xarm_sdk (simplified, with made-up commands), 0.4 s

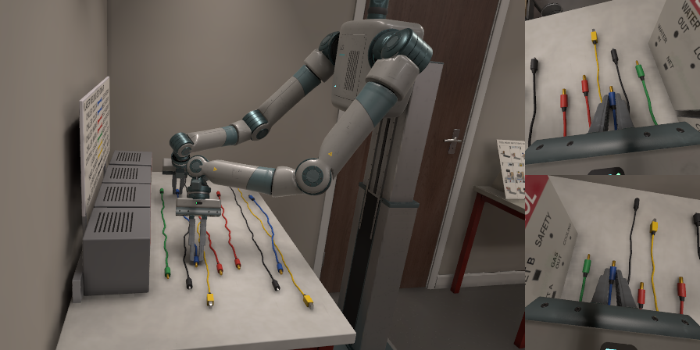R 648 -303 18, -1 -50 -87, -100 1 0, 15. L 623 249 18, 4 50 -87, 100 -7 0, 15. Base. Camera 754 1286 598, -26 -92 -29, -96 24 11
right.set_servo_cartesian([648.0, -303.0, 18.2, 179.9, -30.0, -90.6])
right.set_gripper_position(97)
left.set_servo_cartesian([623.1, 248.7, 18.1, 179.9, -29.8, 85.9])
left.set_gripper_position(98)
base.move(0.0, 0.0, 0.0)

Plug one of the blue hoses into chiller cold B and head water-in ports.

right.set_servo_cartesian([647.7, -301.1, 33.4, 180.3, -30.2, -89.8])
right.set_gripper_position(0)
left.set_servo_cartesian([623.4, 246.8, 32.9, 180.1, -29.8, 84.4])
left.set_gripper_position(0)
base.move(0.0, -0.1, 0.0)
